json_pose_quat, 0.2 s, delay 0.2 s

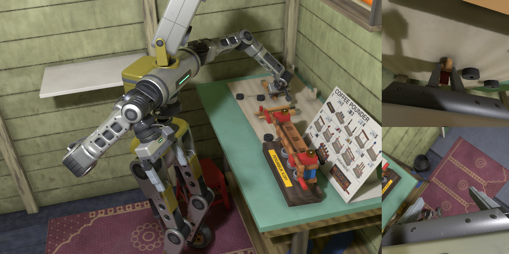R 336 -471 422, 42 0 -91, 0 -100 0, 110. L 253 676 30, -39 46 -80, -77 -64 0, 23. Base. Camera 837 -1175 1162, -43 71 -57, 88 47 -7
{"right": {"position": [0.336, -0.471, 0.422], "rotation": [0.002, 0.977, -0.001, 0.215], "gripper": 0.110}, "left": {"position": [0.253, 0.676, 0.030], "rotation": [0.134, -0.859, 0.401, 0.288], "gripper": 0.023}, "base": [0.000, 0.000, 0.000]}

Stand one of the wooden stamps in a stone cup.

{"right": {"rotation": [0.003, 0.977, -0.001, 0.214]}, "left": {"position": [0.278, 0.662, 0.084], "rotation": [0.151, -0.870, 0.382, 0.271], "gripper": 0.000}}
